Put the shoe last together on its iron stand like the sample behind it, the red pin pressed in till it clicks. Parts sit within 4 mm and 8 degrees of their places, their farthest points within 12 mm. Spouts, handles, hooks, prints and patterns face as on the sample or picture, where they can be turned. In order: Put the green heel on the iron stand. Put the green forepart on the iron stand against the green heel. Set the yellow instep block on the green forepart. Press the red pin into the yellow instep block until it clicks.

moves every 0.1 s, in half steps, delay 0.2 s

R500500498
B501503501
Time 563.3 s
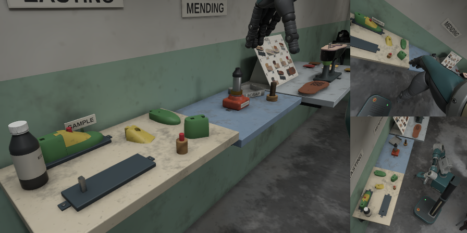C522 R547516378499600500459500591096t515488623i521606624m504606625r487607622l472604602e619461412

B502512505
R500500496 B504525510
B505538515
B507548519
B508555521
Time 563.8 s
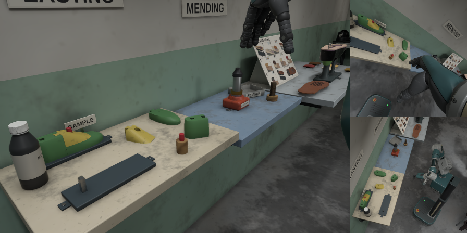C522 R542516376499600499457500590096t515488623i521606624m504606625r487607622l472604602e614461411

B508557523
B508557522
B507553522
B506547519
B505538516
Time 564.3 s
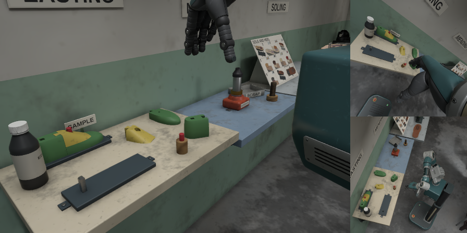C522 R511516361500600499450500587096t515488623i521606624m504606625r487607622l472604602e583461403

B504528511
B502515506
hold
hold
hold
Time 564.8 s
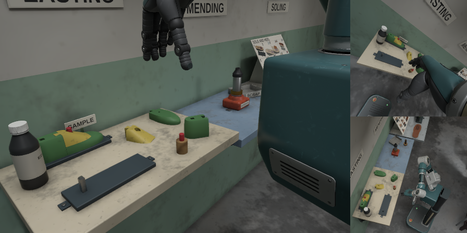C522 R495516351500600500447500585096t515488623i521606624m504606625r487607622l472604602e563461395

hold
hold
hold
hold
hold
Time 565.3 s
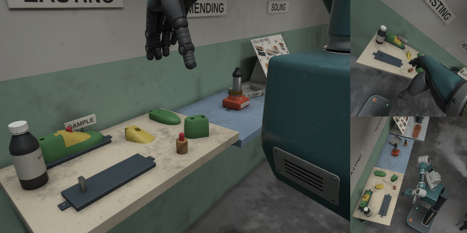C522 R497516352500600499447500585096t515488623i521606624m504606625r487607622l472604602e563461395

hold
R505504507500500502500t500505501i500495501m500494500r500495500l500496502e511496505
R508510519498502504500t500511501i500489501m500489500r500489500l500492504e525492513
R514518538495502509500t500510503i500494502m500496501r500494500l500496502e536496533
R518524555492504513500t500502500i500499500m500499500r500499500l500503499e537508557
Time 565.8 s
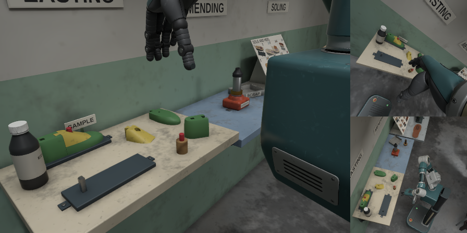C522 R497517353499600499447500585096t515491624i521602625m504603625r488604622l472602603e564461396

R523534575490504517500t500502500i500498500m500497500r500498500l500501500e547518580
R525540590488506519500t500511501i500493501l500496502
R529546596487506521500t501525501i500489500m500493500
R530548598489506523500t500499500i500507498m500499500l500498501
R530548598489506523500i500510497r500499500l500499500
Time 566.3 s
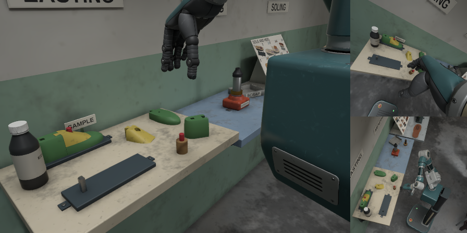C522 R501525371485598491450501587076t515503626i521590628m504596626r488597622l472598606e575464412

R528548598489506523500t499486498i500507498
R526548598489506523500t500504500i500499500m500498500
R526548598489506523500t501520500i500491502m500494500
R529548596489506523500t500498500i500501500m500500499e604588559
R529550596489506523500t500491499i500501499m500502500l501498501e609594548
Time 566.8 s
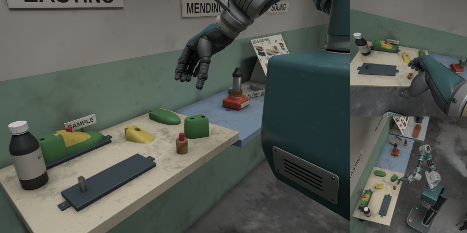C522 R507537397464592482454500589076t515503625i521595626m504594626r488596622l472596606e596478435

R527550596489506525500e611600534
R525550596489506525500
R527548596489506523500l500501500
R526548598491508523500
R526550598491508525500l500502499
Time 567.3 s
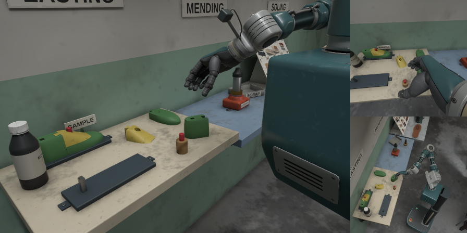C522 R514549423445579474459500591081t515499625i521595626m504595625r488596622l473594607e623503446

R525552596491506525500l500501500
R525554592491506523500e562560473
R522556585493506521500e545546477
R518554567494506517500
R513552546497504512500
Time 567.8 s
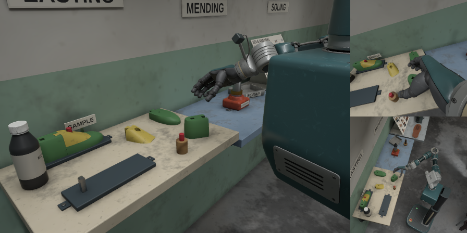C522 R520562449428564472463500593081t515499625i521595626m504595625r488596622l473596607e644524442

R507540523497502506500
R501528506
R500512498
R498504496
hold
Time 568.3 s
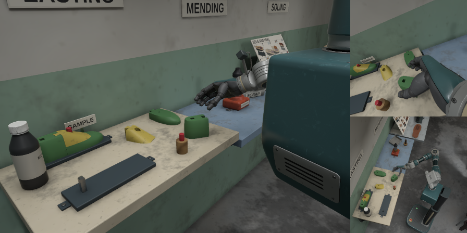C522 R522572458423557471465500594081t515499625i521595626m504595625r488596622l473596606e649532440

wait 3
R498498496
hold
R497498496
R498498496
hold
hold
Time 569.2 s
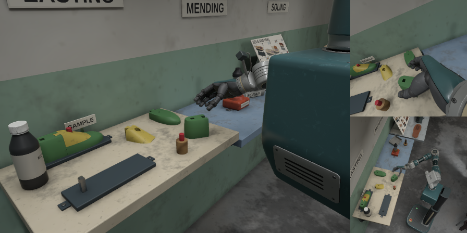C522 R521572458423557471465500594081t515499625i521595626m504595625r488596622l473596606e648532440

R496508498502500502500
R494520499
R492536501
R488546503
R486554500
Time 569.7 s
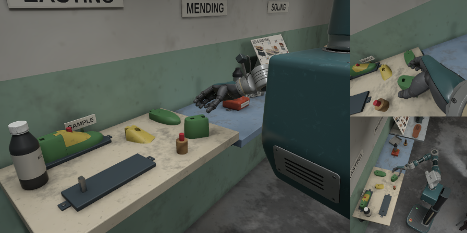C522 R521575458423557472465499594081t515499625i521595626m504595625r488596622l473596606e648534441

R486556498502500502500
R486552496
R487546492e485528506
R489534493
R493524493
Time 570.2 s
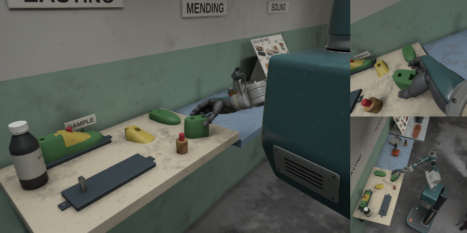C522 R517589458422556472465499594081t515499625i521595626m504595625r488596622l473596606e644542443

R497512496
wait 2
Rt500502500i500498500m500498500r500497500
Rt500507500i500493500m500492500r500492500l500495502
Rt500511500i500489500m500488500r500488500l500492503
Rt500510500i500489500m500488500r500488500l500492503
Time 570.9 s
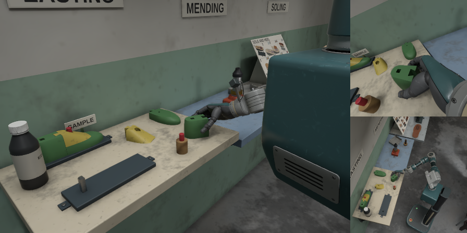C522 R516593458422556472465499594081t515499625i521595626m504595626r488595622l473596606e642546444

Rt500510500i500489500m500488500r500488500l500490501
Rt500510500i500489500m500488500r500488500l500488500
Rt500497500i500488500m500502500r500495500l500490499
Rt500506499i500499499m500499499r500499500
Rt501521498i500496499m500498499r500498499l500499500
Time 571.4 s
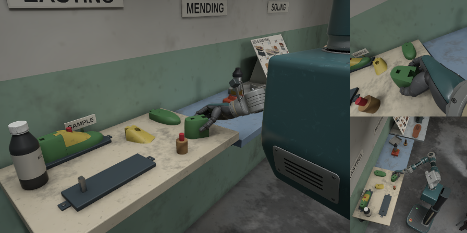C522 R516593458422556472465499594055t516510625i521579626m504579626r488579622l473582610e642546444

Rt502536494i500491498m500491498r500497499
R500498498t502535493i500486498m500491498l500498500
R500488500t501535492i500482497m500488497l500497500
R498476498l500496500
R497454496500498500500t500534492
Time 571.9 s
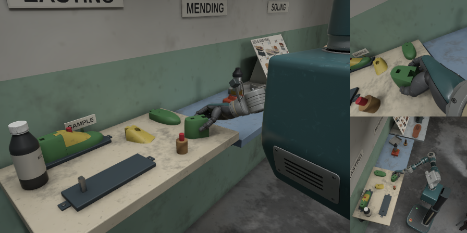C522 R516593458422556472465498594053t517512625i521579625m504579625r487579622l472578609e642546443

R493436491l501496500
R479418477500496500500
R463418459500492500500e474452517
R443432441500488500500
R428456427500486500500
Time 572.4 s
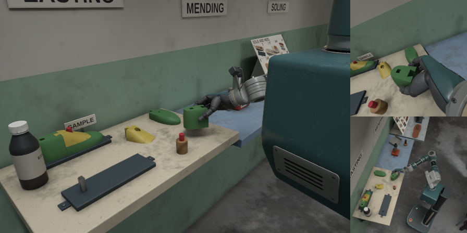C522 R515581456423556471464499593052t517512625i521579625m503579625r487579622l472577609e642539444

R421476418500486500500
R420490416500484500500e412502530
R420494416500484500500t499534492e406500527
R420496416500484500500
R420498416500484500500
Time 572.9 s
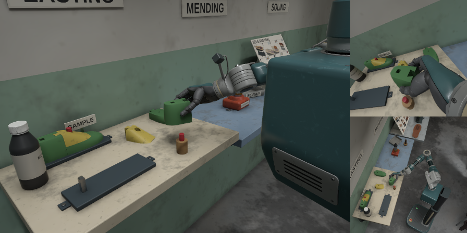C522 R497571438427557462453499588052t517512625i521579625m503579625r487579622l472577609e624534452

R421498418500486500500e396508508
R422498416500486500500e395504501
R420498416500484500500t498534492e396502495
R420498416502484500500e397500489
R420498416500484500500e396500481
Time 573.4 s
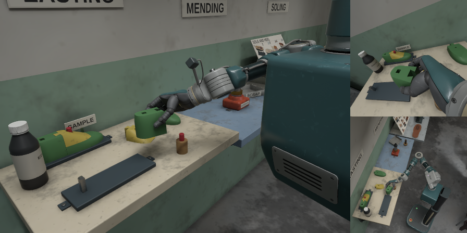C522 R477571416433557452441500581052t516511625i521579625m503579625r487579622l472577609e597536455

R420498416500484500500e400504476
R419498418500484500500e403500470
R423502420500486500500e408502465
R427506423500488500500e410502459
R438512432500488502500e428506463
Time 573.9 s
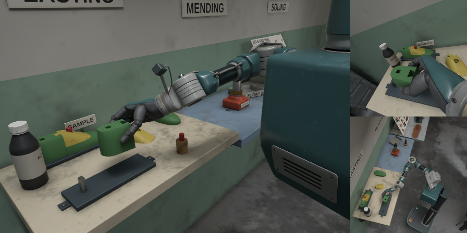C522 R456571394441557443430500571052t516511625i521578625m503579625r487579622l472577609e570536450

R452522448500490500500
R473522471
R490520487
R500514496
hold
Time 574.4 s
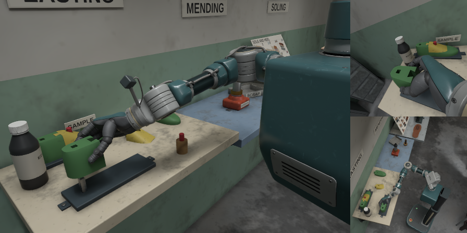C522 R442575379447557437424500565052t516511625i521578625m503579625r487579622l472577609e553538441

hold
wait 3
R504500500
hold
hold
hold
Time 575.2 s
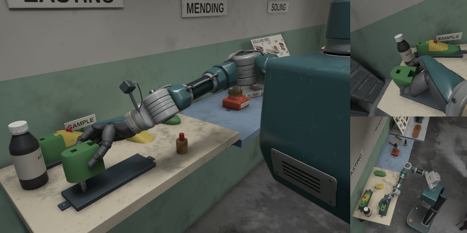C522 R442577379447557438424500565052t516511625i521578625m503579625r487579622l472577609e553540441

R500500500502498502500t498535492i499483497m501489498r501496500l502497500
R500502502502496504500
R500506504502496504500
R500508504501496506500
R500512504
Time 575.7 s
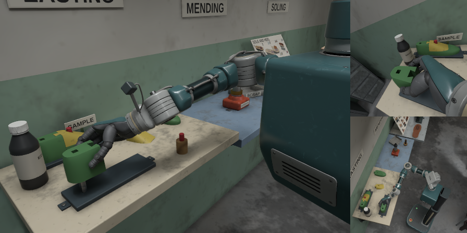C522 R442578379447557437423499564052t515511625i520578625m504579625r487579622l473578609e554541441

R500516502500498502500
R500524500
R500530498e502524496
R502536496m501488497r501495499l500497500e501526494
R502534496e501526494
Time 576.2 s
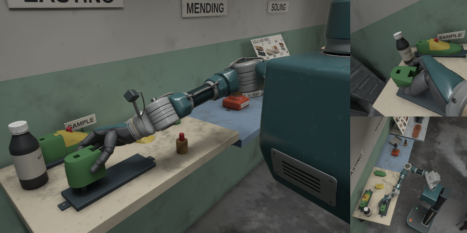C522 R441582380447556436422497562052t515511625i520578625m504579626r487579622l473578609e555546441

R502530498e502524496
R502520498
hold
R500502496
hold
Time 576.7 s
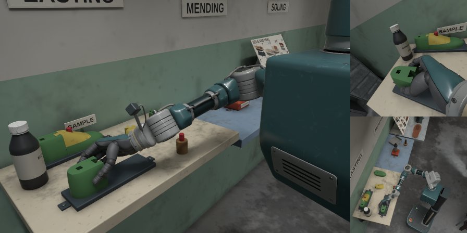C522 R441590380447556436422497562052t515511625i520578625m504579625r488579622l472578609e555552440

hold
Rt499527495i500487498m501491498r500497500
Rt499509499i500496499m500497499r500499500l500499500
R502498498t500499500i500501500m500501500r500501500l500501500
Rt499499500i500501500m500501500r500501500l500502500
Rt499498500i500502500m500502500r500502500l500502500
R500498498t499498500i500502500m500502500r500503500l500503500
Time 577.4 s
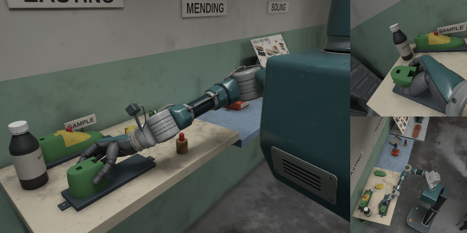C522 R441590380447556436422497562056t516509625i520580625m504580625r487580622l472578609e555552440

R500490498t500495500i500505500m500506500r500506500l500507500
R500480498t500492500i500510500m500510500r500510500l500513499
R502462500t500489500i500514500m500514500r500514500l500515497
R503444506500504500500t500487500i500516500m500516500r500514499l500514495e501452510
R509430523502510498500r500511500l500510496e506432515
R517426540504516497500r500507500
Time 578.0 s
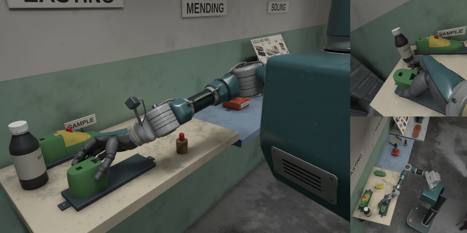C522 R441584380447556436422497562080t515499625i520594626m504593626r487593622l472594607e555549441

R527440564505526493500
R533462579507532491500
R536484587507534491500i501500500e538472521
R536496587507534491500
R534506587505536491500e531484514
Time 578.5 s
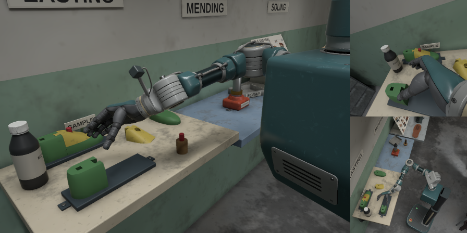C522 R447570396438561451436497577096t515491624i520602625m504602626r487603622l472602603e561535445

R534508587505536489500e527486511
R534508587505536489500e523488509
R534508587505536489500e523490509
R532510586503536488500e519486506
R532506586503534488500
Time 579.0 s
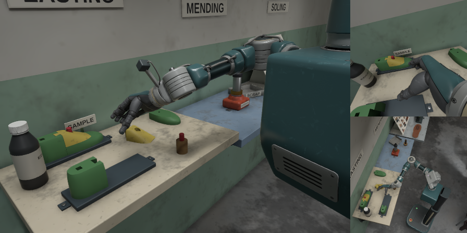C522 R456572420432569475464498593096t515491624i521602625m504602626r487603622l472602603e569531449

R532508584501534488500
R532506586501536488500
R532508586501536488500e504490500
R532508586501536488500e502492500
R532508588499536488500e502494500
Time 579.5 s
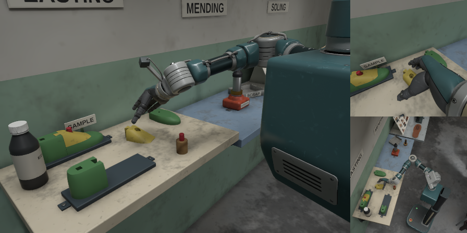C522 R464574445435576497494499600096t515491624i521602625m504602626r487603622l472602603e573529451

R532510588499536488500e500498500
R530508588497536490500e492496497
R530508586497536490500e488500497
R530508586497536490500
R532508588497536490500
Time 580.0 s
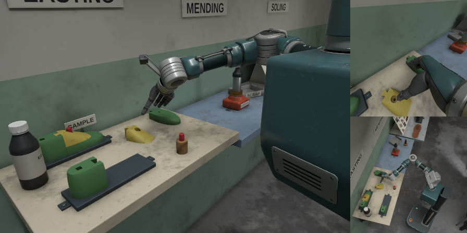C522 R473577469444582515526500597096t515491624i521602625m504602626r487603622l472602603e574527451

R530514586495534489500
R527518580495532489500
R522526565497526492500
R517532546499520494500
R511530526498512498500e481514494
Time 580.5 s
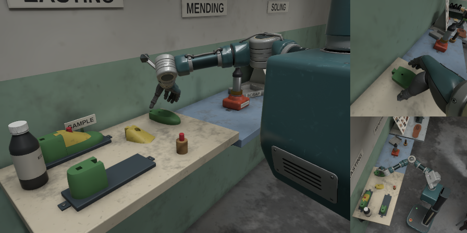C522 R481581492459587526554500584096t515491624i521602625m504602626r487603622l472602603e570529450

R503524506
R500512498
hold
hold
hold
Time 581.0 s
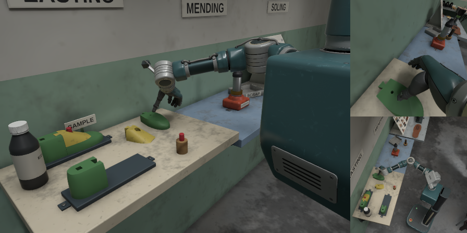C522 R483587497462588527559501580096t515491624i521602625m504602626r487603622l472602603e567532449

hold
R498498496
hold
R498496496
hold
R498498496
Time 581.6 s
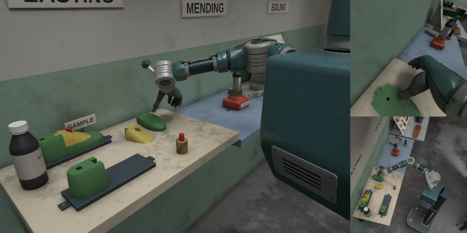C522 R482587497462588527559501580096t515491624i521602625m504602626r487603622l472602603e567532449

hold
R498500496
R493498491500502500500
R484498482502506500500
R469498470502510500500
R459498459500514500500
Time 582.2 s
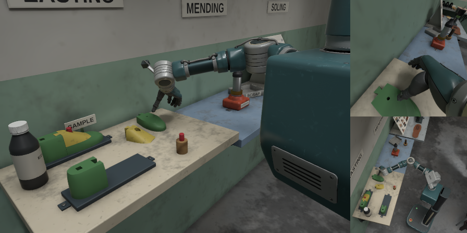C522 R482587497462588528560501580096t515491624i521602625m504602626r487603622l472602603e566532448

R453498454500516500500
R455498454500516500500
R466500464500514498500
R479498475500510500500
R490498487
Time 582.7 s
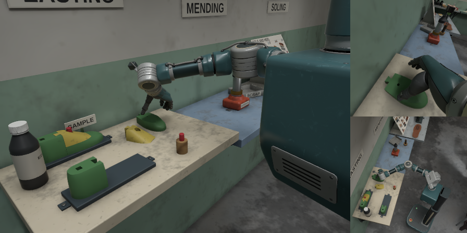C522 R472587488465588532569501573096t515491624i521602625m504602626r487603622l472602603e553535441

hold
hold
hold
hold
hold
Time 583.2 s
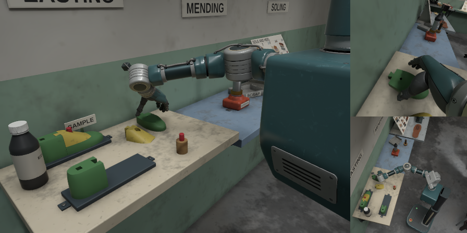C522 R469587485467588533572501569096t515491624i521602625m504602626r487603622l472602603e548535438

R500508498
R498518500e495524493
R496532502e489540491
R494542501e490544487
R496538502e492542487
R498522500
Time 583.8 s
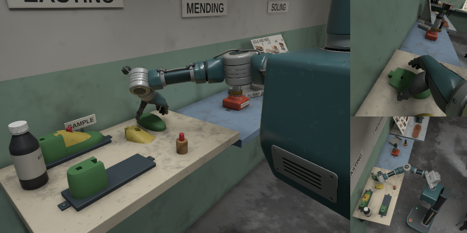C522 R469592485467588533572501570096t515491624i521602625m504602626r487603622l472602603e548539437

R500512496
R500504496
R500500498
hold
Rt500504500i500498500m500498500r500498500
Rt500509500i500492500m500492500r500492500l500496502
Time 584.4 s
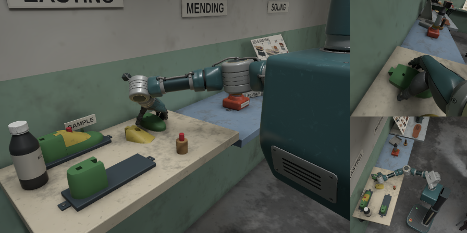C522 R468597486467588533572501569096t515491624i521602625m504602626r487603622l472602603e547545435

Rt500512500i500489500m500489500r500489500l500493503
Rt500512500i500490500m500489500r500489500
Rt500512500i500490500m500488500r500489500l500495502
Rt500513500i500489500m500488500r500488500l500493503
Rt500508500i500499500m500499500r500500499l500493503
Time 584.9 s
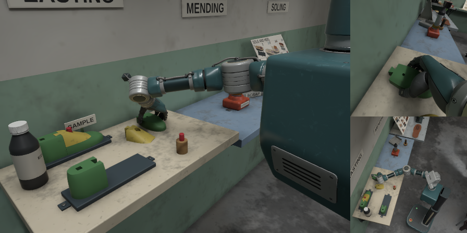C522 R468597486467588533572501569071t515505624i521590626m504591626r487591622l472596606e547545435

Rt500522499i499495500m500499499r500499500
Rt501536495i499489500m500496499r500498500
Rt501537494i499484500m500491499
R502496498i500482499m501489499r501495500l500498500
R502488498i500481499m501488499
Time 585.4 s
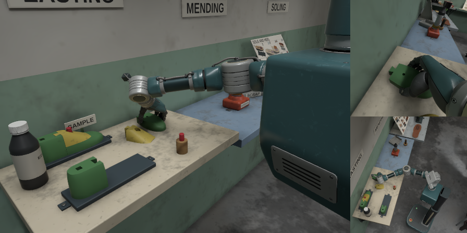C522 R468597486467588533572501570067t516508625i521590626m504591625r487590622l472588609e547545435

R500476496500498500500
R499456488502494500500
R499442474500488500500
R497440455500478500500
R495450441500470500500
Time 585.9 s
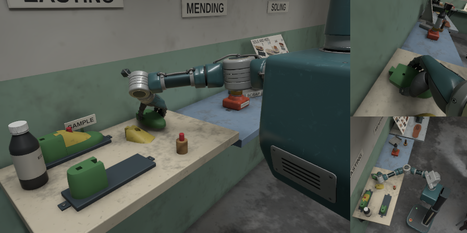C522 R468591485466588533570500572067t516508625i521589626m504590625r487590622l472587609e548543437

R492466431500464500500
R491476426500462500500e530484520
R491484424498460500500e528488518
R491486426498460500500e526490515
R491486426500462500500e519494510
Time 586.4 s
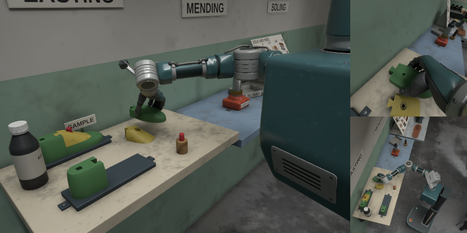C522 R466581468458588522546500589067t516508625i521589626m504590625r487590622l472587609e556538443

R491488426500462500500e515496508
R489486426500460500500e515490508
R491490426498460500500
R491486428500462500500
R491484428500462500500
